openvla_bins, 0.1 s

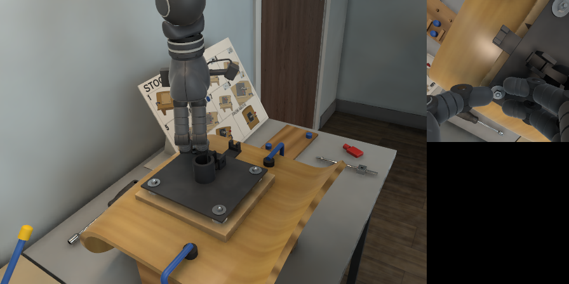R -31 1 709, 7 84 54, -6 55 -83, 11, tips 0 -17 159, 15 15 160, -15 16 160. Base. Camera 625, -7 -84 -54

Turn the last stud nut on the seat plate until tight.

128 127 129 126 97 107 19 128 128 128 128 128 128 128 128 128 128 128 128
